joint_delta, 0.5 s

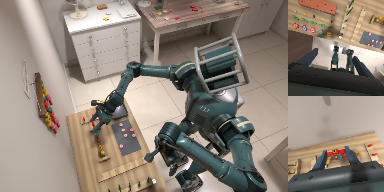R joints 86 38 -77 94 50 -75 -122, 638 -174 220, 71 0 -71, -2 -100 -2, 55. L joints 130 43 -98 94 121 -107 54, 416 206 369, 0 0 -100, 0 -100 0, 110. Torso joints 352. Base. Camera 633 484 1165, -27 -59 -76, -91 40 0

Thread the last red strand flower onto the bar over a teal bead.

R456506463505452552536513 L500500500501500501500500 B500500500
